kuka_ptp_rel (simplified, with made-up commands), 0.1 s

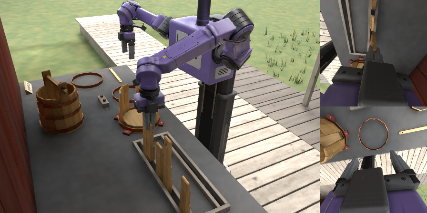R joints 136 77 67 138 -26 -121 111, 329 -250 1053, 0 0 -100, -16 -99 0, 94. L joints 142 28 18 84 -14 -79 112, 561 318 1016, 0 0 -100, 97 -25 0, 8. Torso joints 731. Base. Camera 1002 1007 1595, -49 -70 -52, -82 57 1

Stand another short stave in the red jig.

R: PTP_REL {A1 0.04, A2 0.08, A3 0.01, A4 0.08, A5 0.04, A6 -0.04, A7 0.05}
L: PTP_REL {A1 -2.54, A2 -0.61, A3 3.12, A4 -2.80, A5 -0.46, A6 -1.90, A7 -6.05}
L: GRIP(0.0)
